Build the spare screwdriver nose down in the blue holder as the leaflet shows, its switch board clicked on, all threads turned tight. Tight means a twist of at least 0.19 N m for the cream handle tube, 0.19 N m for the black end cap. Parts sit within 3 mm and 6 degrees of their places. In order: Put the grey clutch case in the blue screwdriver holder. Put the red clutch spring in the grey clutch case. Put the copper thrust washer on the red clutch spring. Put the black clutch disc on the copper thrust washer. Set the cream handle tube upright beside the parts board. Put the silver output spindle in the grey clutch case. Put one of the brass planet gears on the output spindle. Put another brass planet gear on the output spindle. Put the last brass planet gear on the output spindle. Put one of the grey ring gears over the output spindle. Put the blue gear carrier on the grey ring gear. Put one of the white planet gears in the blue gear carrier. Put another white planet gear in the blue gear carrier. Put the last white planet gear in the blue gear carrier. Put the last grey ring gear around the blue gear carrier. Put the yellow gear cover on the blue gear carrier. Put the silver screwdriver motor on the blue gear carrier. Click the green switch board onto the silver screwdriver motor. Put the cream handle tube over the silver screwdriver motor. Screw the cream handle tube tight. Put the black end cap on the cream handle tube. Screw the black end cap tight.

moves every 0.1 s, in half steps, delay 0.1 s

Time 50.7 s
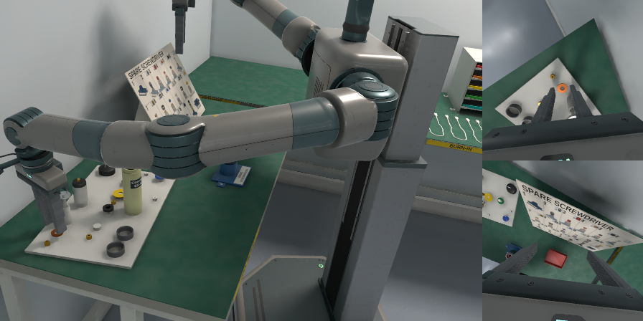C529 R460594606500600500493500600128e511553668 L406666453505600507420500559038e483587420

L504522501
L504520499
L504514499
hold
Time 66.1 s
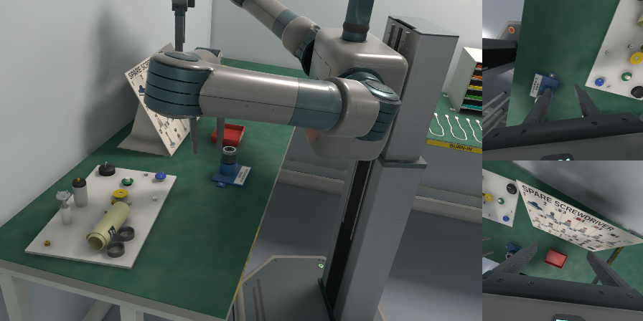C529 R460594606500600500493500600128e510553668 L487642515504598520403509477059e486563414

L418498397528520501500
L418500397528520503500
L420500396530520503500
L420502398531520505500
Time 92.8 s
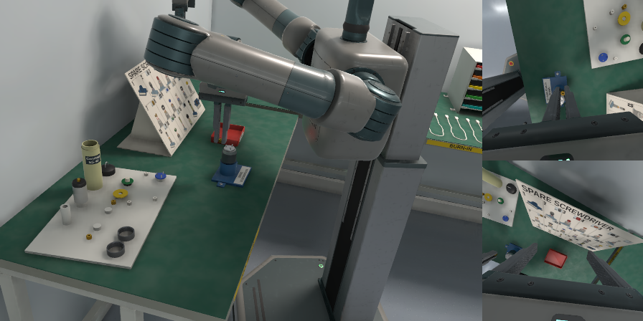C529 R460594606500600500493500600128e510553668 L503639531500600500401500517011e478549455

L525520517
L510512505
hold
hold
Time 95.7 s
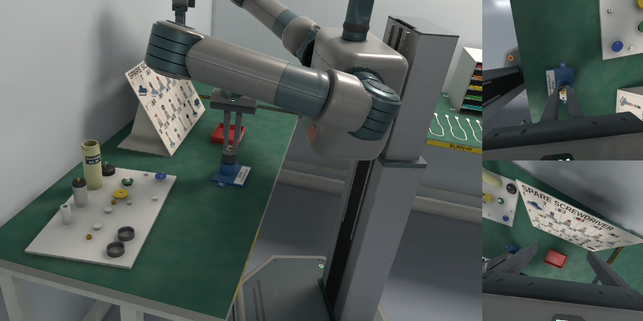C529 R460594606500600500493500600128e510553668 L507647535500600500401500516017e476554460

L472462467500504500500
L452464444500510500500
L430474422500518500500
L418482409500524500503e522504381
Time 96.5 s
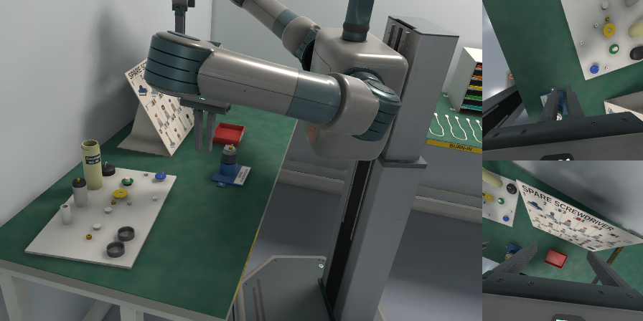C529 R460594606500600500493500600128e510553668 L484640511501600500407500537020e482554428

L408502400499532503500e535524407
L410504399499532503503e534526417
L408506400500532500500e533528426
L408506400500534500500e531526435
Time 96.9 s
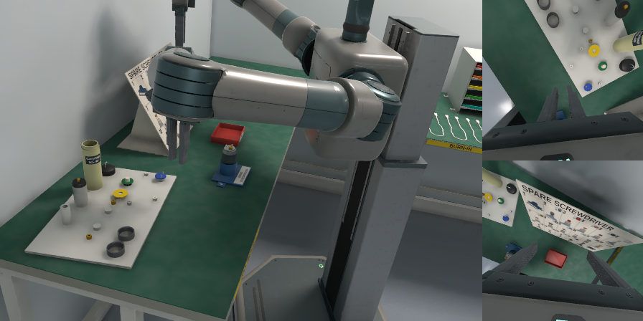C529 R460594606500600500493500600128e510553668 L468641495500600500416500554023e488558413

L408508400499534503500e528526444
L409510402499532503500e525524454
L409516402499532503500e521524462
L409518402498532501500
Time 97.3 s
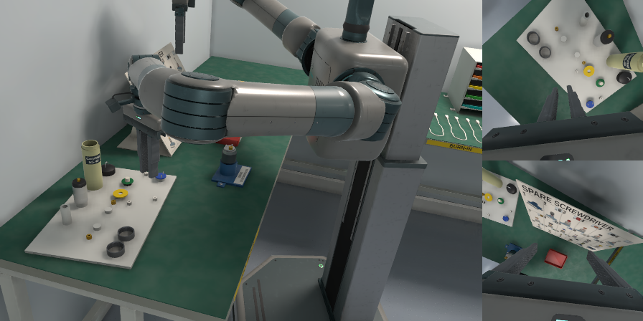C529 R460594606500600500493500600128e511553668 L452643478500600501428500569023e493562404

L411522401499532503500
L411528403499532503500
L414538406501532502500
L416548412501532502500
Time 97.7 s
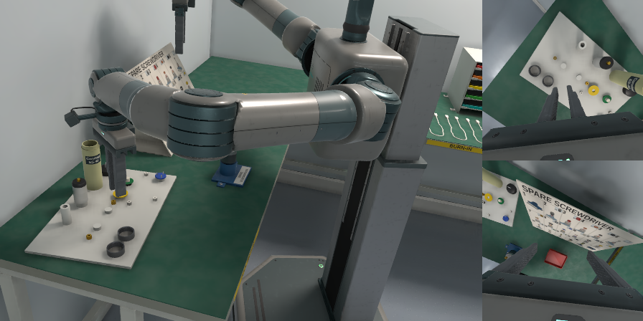C529 R460594606500600500493500600128e511553668 L437648462500600500442500581023e495568400

L426564423499528503500
L439576436499522503500
L461574458499514503500
L480562479
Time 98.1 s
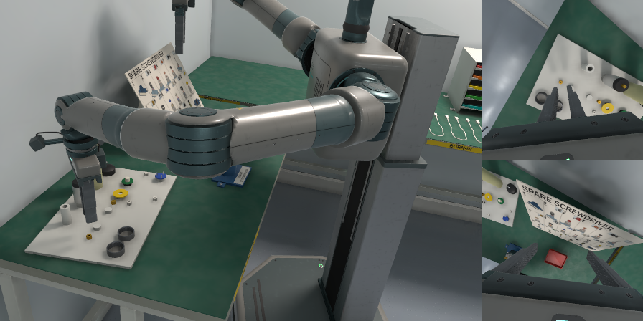C529 R460594606500600500493500600128e511553668 L426659450501600501454500589023e494576401

L494538494499504503500
L499518498
hold
hold
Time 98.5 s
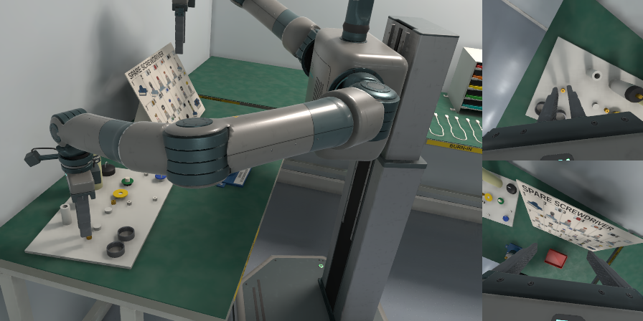C529 R460594606500600500493500600128e511553668 L425664449500600500455500589023e493579401

hold
L503510501
L503520501
L504528501
L504524499e496510506
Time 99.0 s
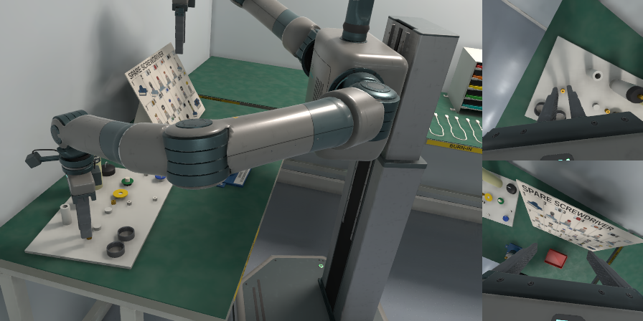C529 R460594606500600500493500600128e511553668 L425667449500600500455500589023e493580401

L502516499
L502506499
hold
hold
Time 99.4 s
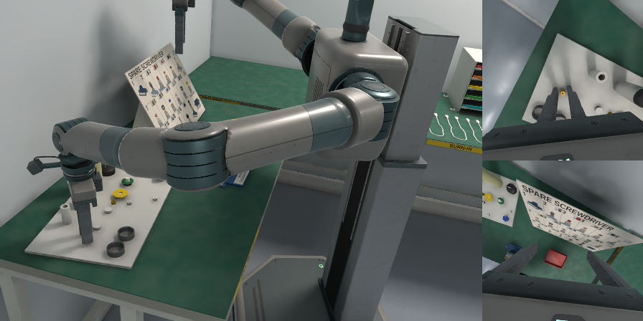C529 R460594606500600500493500600128e511553668 L425670449500600500455500589023e493581402

L502498499500500500486
hold
hold
hold
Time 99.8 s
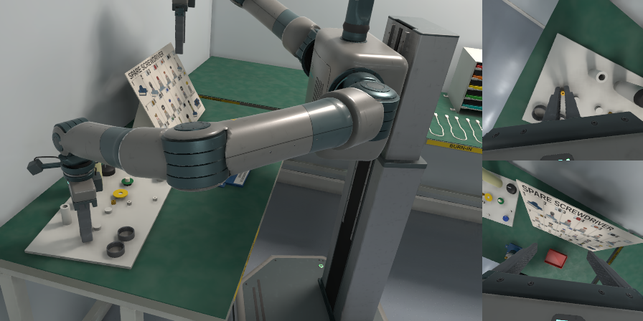C529 R460594606500600500493500600128e511553668 L425670449500600500455500589011e493581402

L502494499500500500497
L505478503500500500506
L512460511
L532446534500504500500
L553442560500508500500
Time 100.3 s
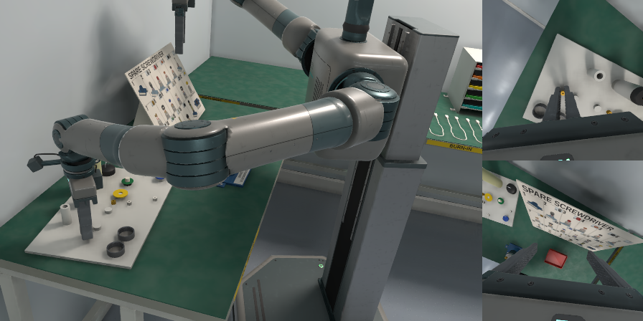C529 R460594606500600500493500600128e511553668 L426666450500600500455500589011e493578401

L574444585500514500500
L584448597500518500500
L591454603501520497500e488468521
L593458604501522497500
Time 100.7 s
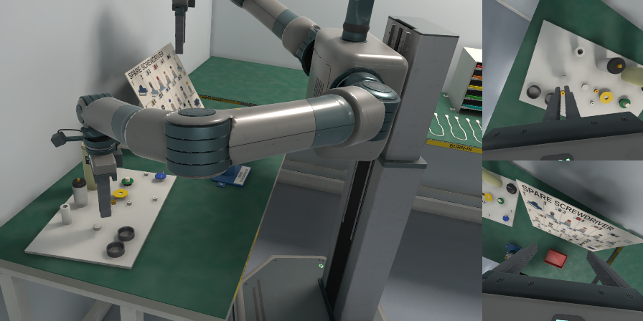C529 R460594606500600500493500600128e511553668 L438657464499600499463500593011e493572402

L593462604501522497500
L593464604502522499500
L594466606502522499500
L594466606500522500500
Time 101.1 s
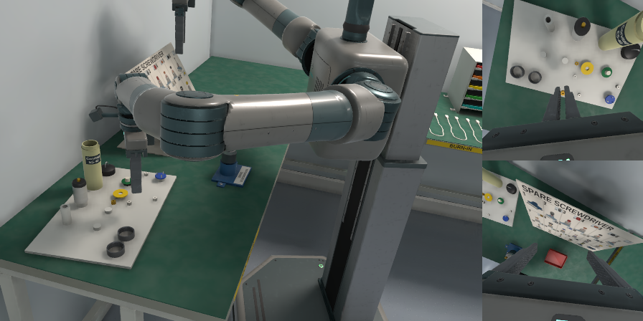C529 R460594606500600500493500600128e510553668 L453650482499600500475500597011e490567408

L594466606499522498500e466472568
L594468606499520498500e464470577
L594470606501520497500e465470585
L596470605502522499500
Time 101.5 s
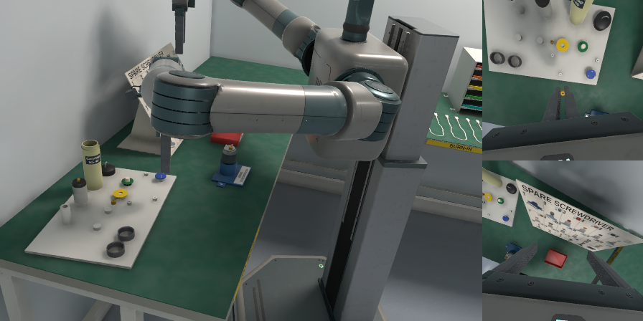C529 R460594606500600500493500600128e510553668 L468645500499600499487501599011e484562420

L596472605502522499500
L596474605502522499500
L594476608502522499500
L594482606501522497500
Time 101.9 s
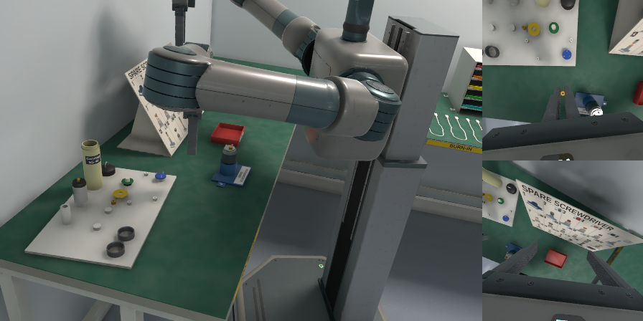C529 R460594606500600500493500600128e510553668 L484641518499600500500500600011e478558438

L591488603500518500500
L585498592500514500500e486490616
L565512569
L542524545502506499500
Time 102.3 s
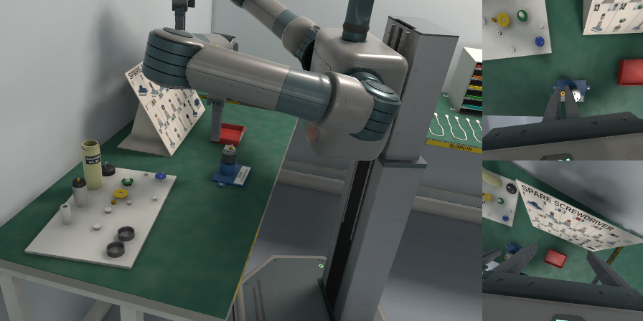C529 R460594606500600500493500600128e510553668 L499639536499600499510501600011e476556458

L521522520
hold
hold
hold
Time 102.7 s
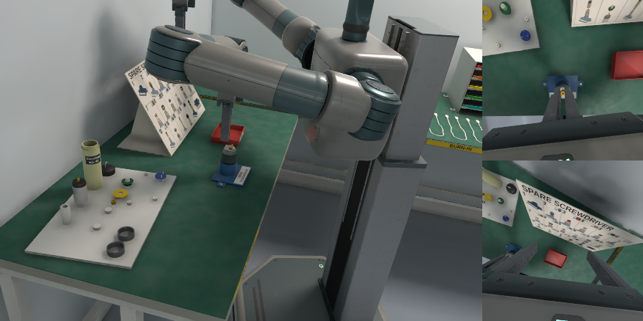C529 R460594606500600500493500600128e510553668 L503642540499600500512500599011e475558462

hold
L502500499
L501506497
L501508497
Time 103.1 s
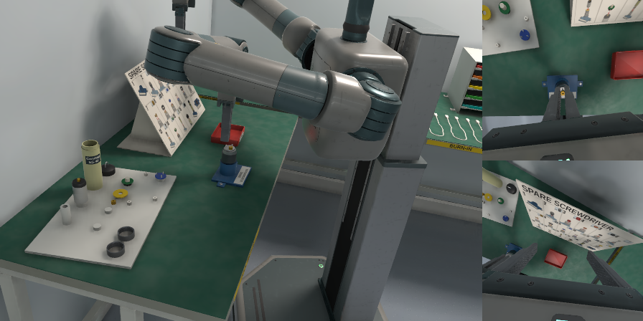C529 R460594606500600500493500600128e510553668 L503643540499600500512500599011e475558462

L501510497
L502510499
L502512499
L502512499
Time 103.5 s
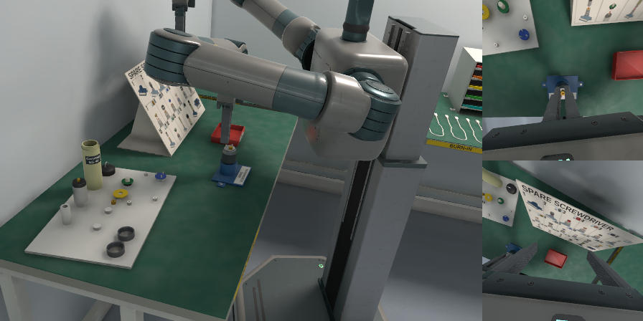C529 R460594606500600500493500600128e510553668 L503645540499600500512500599011e475560462

L501512497
L501510497
L501510497
L501508497
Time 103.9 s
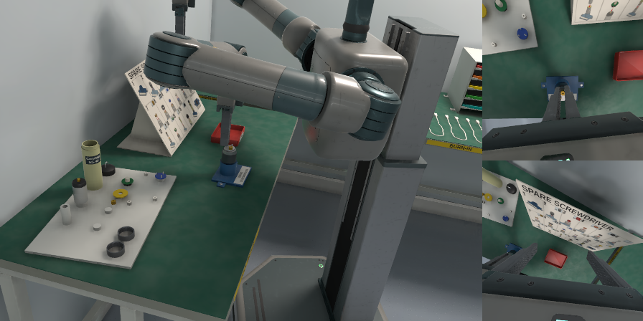C529 R460594606500600500493500600128e510553668 L503647540499600500512500599011e474561462

hold
hold
hold
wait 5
L503498497500500500510
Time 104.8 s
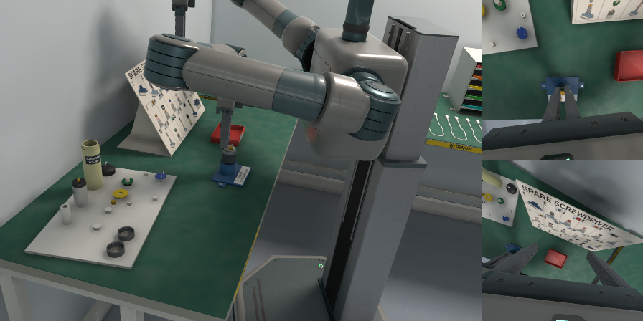C529 R460594606500600500493500600128e510553668 L502648540499600500512500599011e474562462

L503498497500500500506
hold
hold
L499488498500498500500
L499470496500494500500
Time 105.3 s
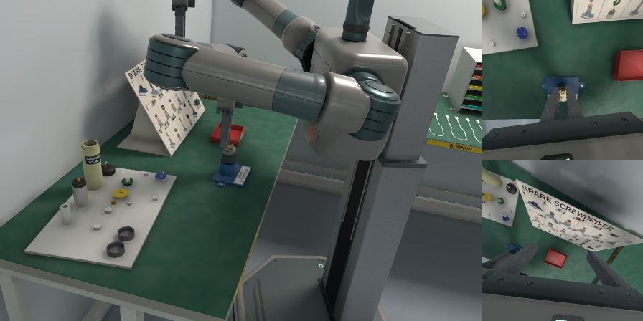C529 R460594606500600500493500600128e510553668 L503648540500600500512500599017e474561462

L487454487500480500500
L470448474500460500500
L456454462500436500503e511464444
L445466455500412500500e513468437
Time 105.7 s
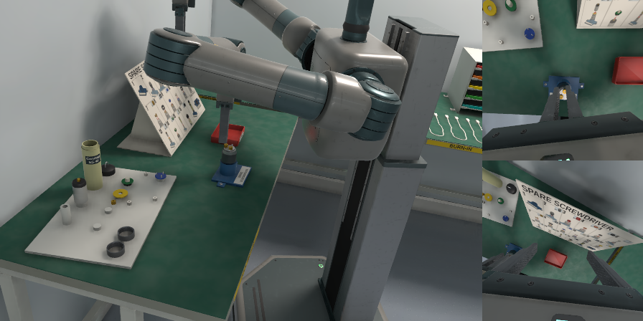C529 R460594606500600500493500600128e510553668 L499641537500600500497500600017e476556456

L440478450500398500500e513476437
L437486449500390500500e514482439
L437492449500388500500e514486439
L437498449501386502500e514488445
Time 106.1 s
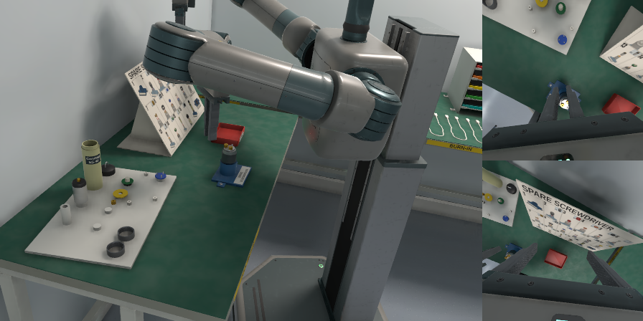C529 R460594606500600500493500600128e510553668 L489637529500600500442500582020e478552446

L437500449501386502503e514490447
L437502449500386500500e514492451
L437504449500386500500e513494456
L437504449500386500500e513496456
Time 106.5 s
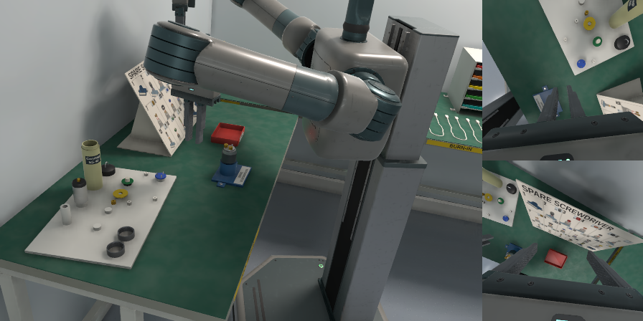C529 R460594606500600500493500600128e510553668 L478637521500600500404500528023e481550437

L436506447501386502500e513496462
L436506447501386502500e512500465
L439508448501386502500e511498469
L439510448500386500500e510498473
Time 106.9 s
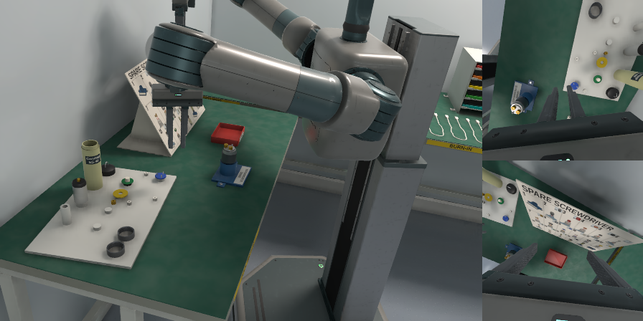C529 R460594606500600500493500600128e510553668 L467639512500600500408500462023e483550431

L439512448500386500500
L439514448500386500500
L438514451501386502500
L440518450501386502500
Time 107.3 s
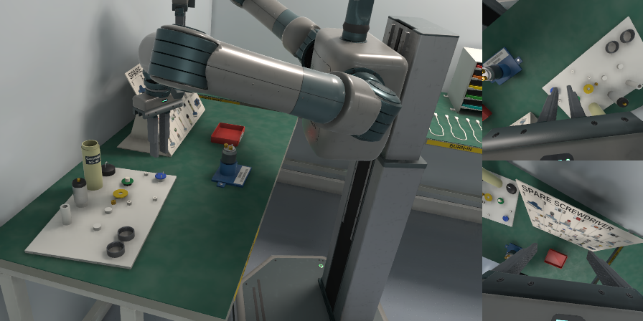C529 R460594606500600500493500600128e510553668 L456641504500600500452500412023e484550427

L440520450500386500500e501506491
L440524450500386500500
L440526452500386500500
L443530454498386501500
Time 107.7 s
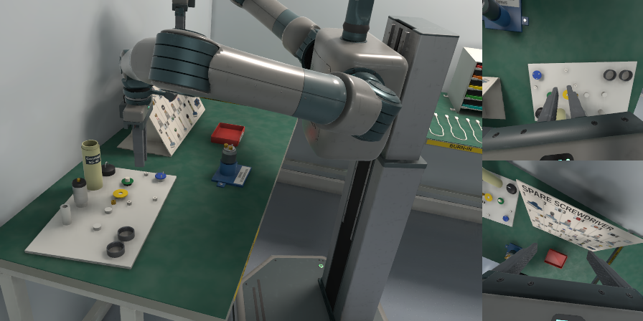C529 R460594606500600500493500600128e510553668 L445645496500600500517500401023e485551425

L445536455498386501500
L448544458501388502500
L454552462501396502500e490526508
L462560466501410502500e487528513
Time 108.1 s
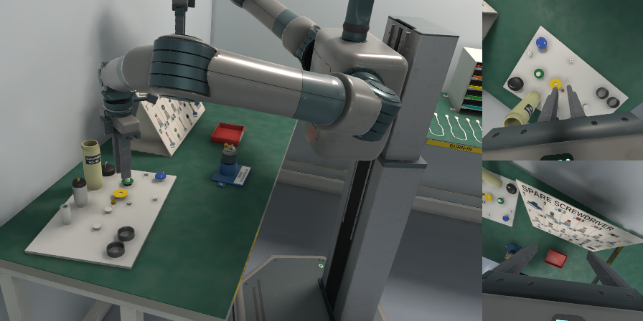C529 R460594606500600500493500600128e511553668 L436652489500600500574500433023e484554425

L473564475500432500500
L484562484498456501500
L493548492
hold
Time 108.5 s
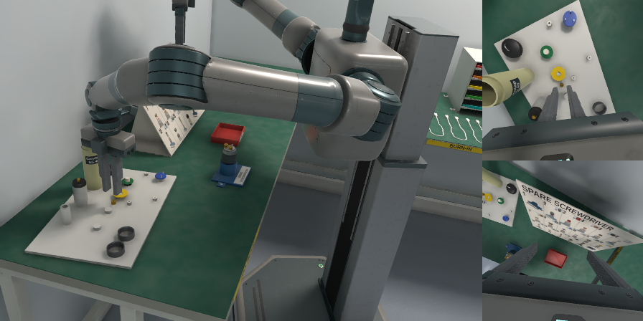C529 R460594606500600500493500600128e511553668 L431662485500600500594500466023e482559427

L502510499501498502500
hold
hold
hold
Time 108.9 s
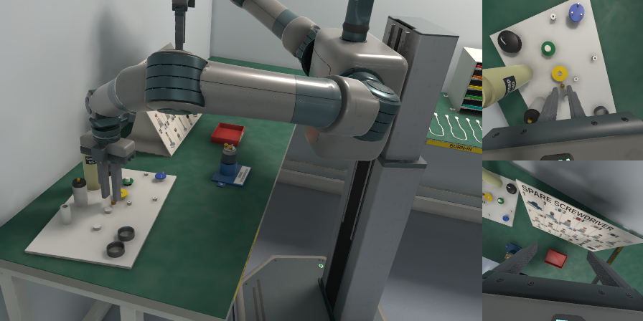C529 R460594606500600500493500600128e511553668 L431665485500600500595500467023e482560427

L501508497
L501518497
L502524499
L502524499
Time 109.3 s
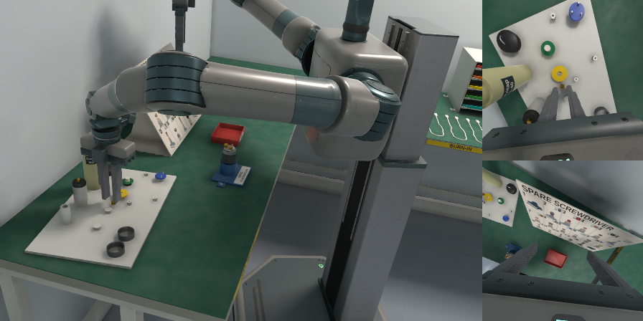C529 R460594606500600500493500600128e511553668 L431667485500600500595500467023e481561427

hold
hold
hold
hold
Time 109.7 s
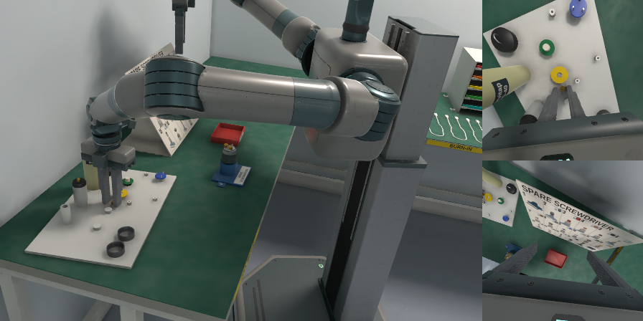C529 R460594606500600500493500600128e511553668 L431669485500600500594500467023e481563427

L501498497500500500486
hold
hold
hold
L504488501500502500497
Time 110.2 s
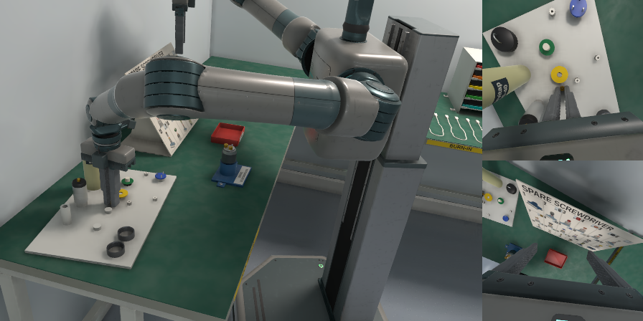C529 R460594606500600500493500600128e511553668 L430669485500600500595500467011e481563427

L504466501500504500500
L513442506500514500500
L524422515500534500500
L540416527500558500500
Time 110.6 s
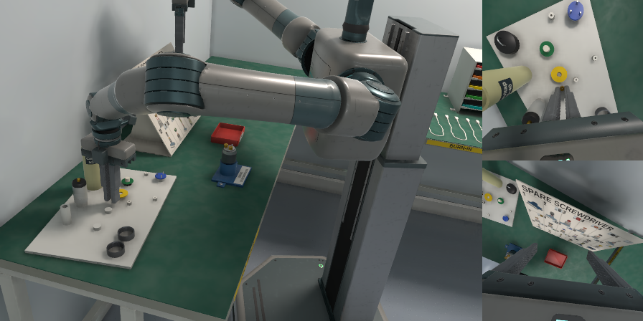C529 R460594606500600500493500600128e511553668 L431664486500600500593500463011e482558426

L557420538500584500500
L570428547500600500500
L581438554500610500500e508468504
L584446559500614500500e505472509
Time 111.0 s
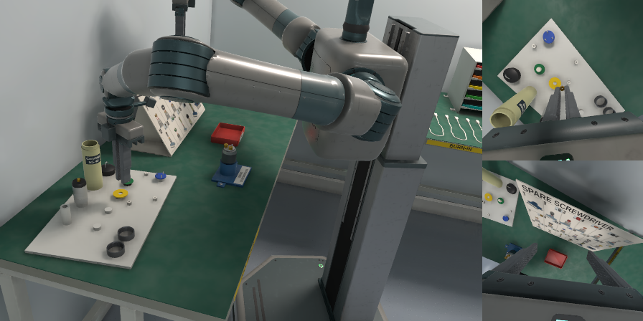C529 R460594606500600500493500600128e511553668 L441651492499600500565500424011e484551425

L588454562500614500500e501478516
L590460563499614498500e498484520
L593464564499614498500e494488525
L593470564499616498500e491492530
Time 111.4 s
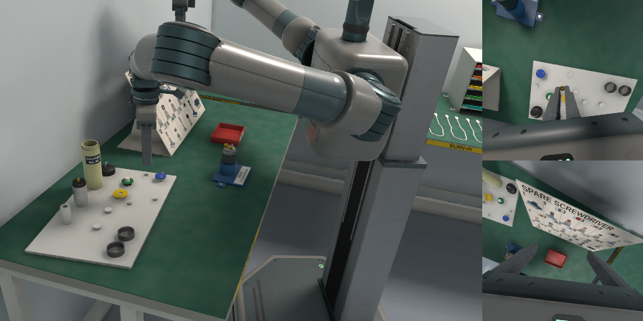C529 R460594606500600500493500600128e510553668 L455643503499600500503500400011e485547428

L593472564499616498500e490492533
L593474564502614499500e490494539
L595476566502614499500
L595478566502614499500
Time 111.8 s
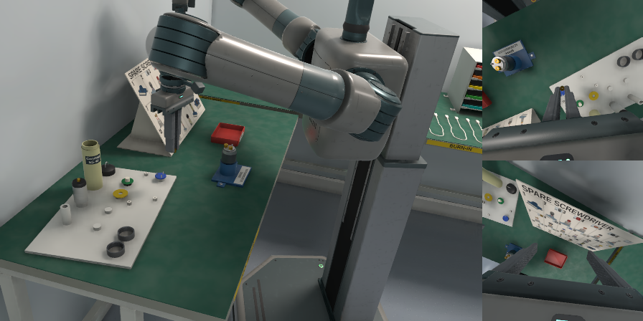C529 R460594606500600500493500600128e510553668 L471638514499600500440500420011e483545435

L595480566499614498500
L595482566499614498500
L596486567499614498500
L596492567500614500500e483508577
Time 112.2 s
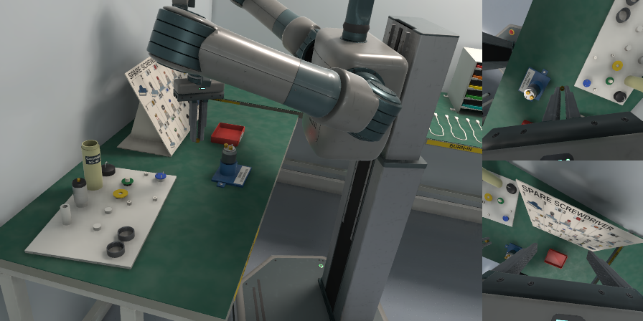C529 R460594606500600500493500600128e510553668 L487635526500600500403500475011e480545446

L593496566500612500500e485510583
L590506561502602499500e488514584
L584518557501586497500
L567532545502564499500
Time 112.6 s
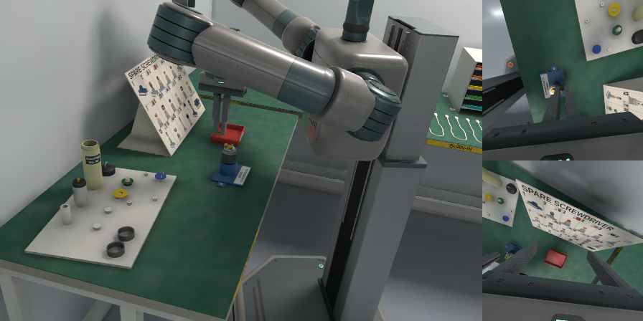C529 R460594606500600500493500600128e510553668 L502635537499600500407500538011e478547460

L545544529500538500500
L526540515500518500500
L512526504
L504510501502502499500
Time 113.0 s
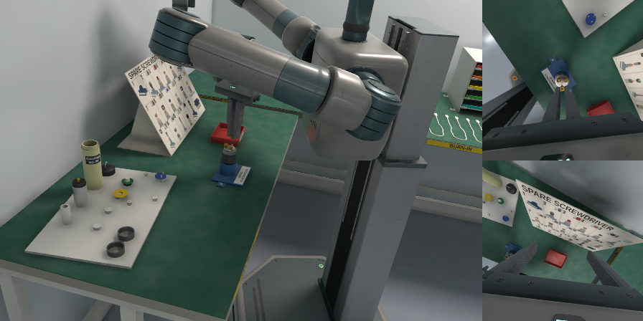C529 R460594606500600500493500600128e510553668 L509642542500600500419500558011e477551468

hold
hold
hold
L502500499
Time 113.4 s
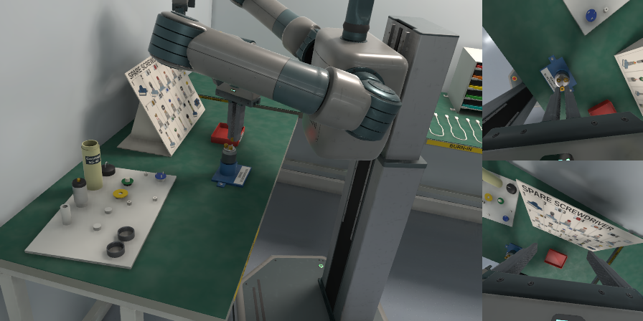C529 R460594606500600500493500600128e510553668 L509643542500600500419500559011e476552467

L502506499
L501510497
L501512497
L501512497
L504512499
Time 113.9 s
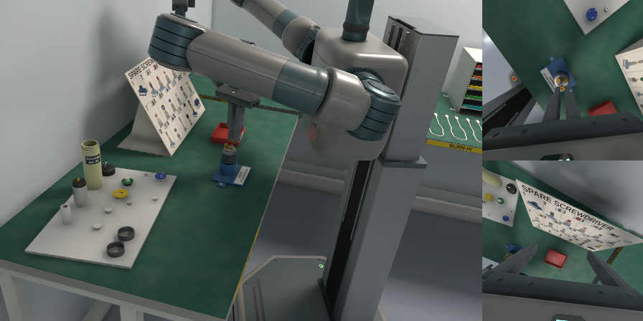C529 R460594606500600500493500600128e510553668 L509644542500600500419500558011e476553468

L504514499
L504514499
L502510499
hold
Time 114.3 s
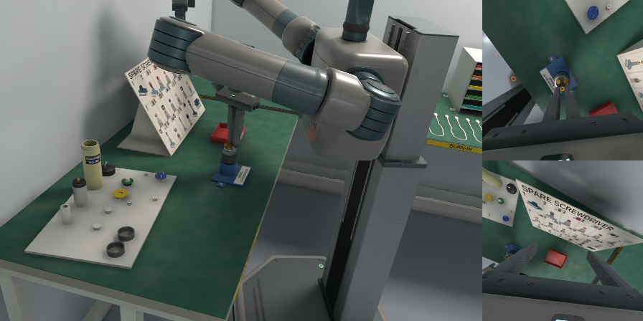C529 R460594606500600500493500600128e510553668 L509647542500600500419500559011e476555468

hold
L501500497
hold
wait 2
L502498499500500500506
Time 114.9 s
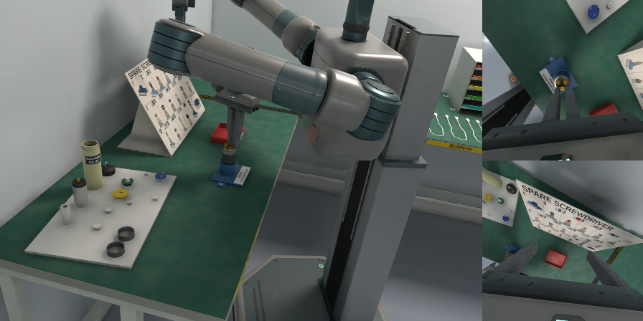C529 R460594606500600500493500600128e510553668 L509648542500600500419500559011e476556468

hold
hold
hold
L501494497
L500478494
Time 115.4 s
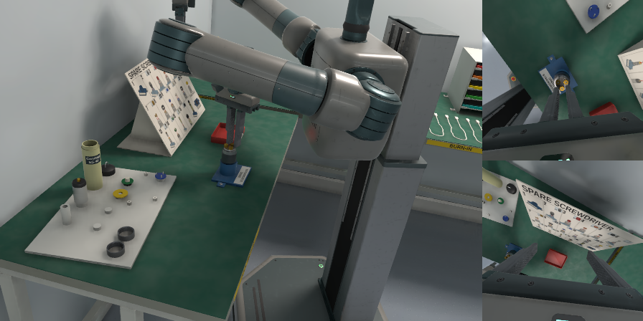C529 R460594606500600500493500600128e510553668 L509647542500600500419500559017e476555468

L496460487
L477450461
L457454434500500500511
L437470405e514484375
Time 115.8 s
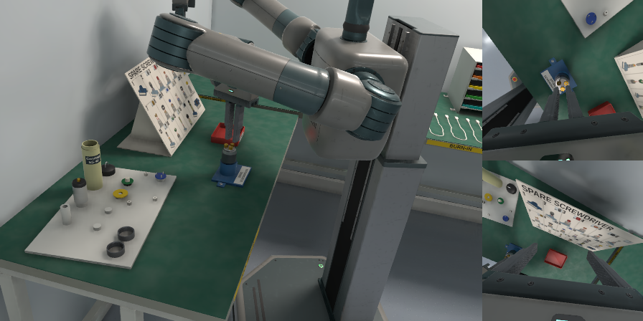C529 R460594606500600500493500600128e510553668 L506641537500600500419500559022e477551460

L426486390500500500517e518500363
L421500381e523512358
L418510379498500501511
L418516379
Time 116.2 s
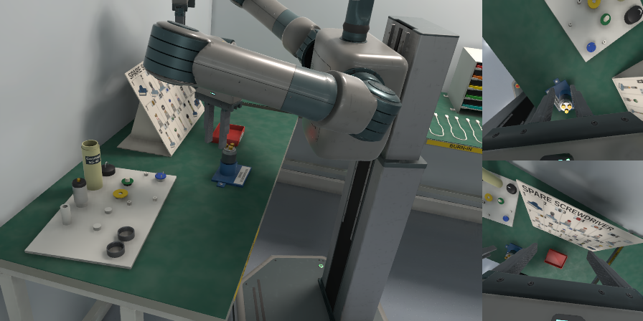C529 R460593606500600500493500600128e510553668 L492640519500600501419500559050e480552436

L419520381
L421524381
L421526381e545530393
L421528381e547528400
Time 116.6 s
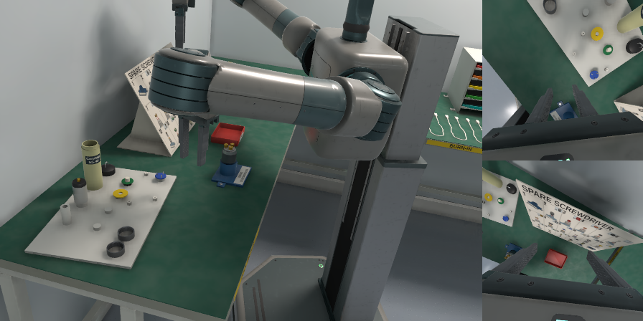C529 R460594606500600500493500600128e510553668 L479644499501600500419500559050e487558416

L419528381e547530411
L420530383e544532422
L422532383e543530431
L422536383
